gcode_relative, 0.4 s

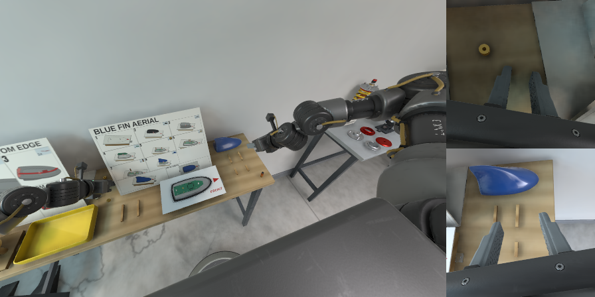R 512 -308 146, 65 14 -74, 21 -98 0, 50. L 605 347 16, 58 -20 -79, -33 -94 0, 26. Base. Camera 124 -25 628, 63 -22 -75, -32 -95 0

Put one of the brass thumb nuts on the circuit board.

T2 G91 G1 X-2.2 Y2.5 Z17.8 A-0.1 B1.2 C2.5 S25.6
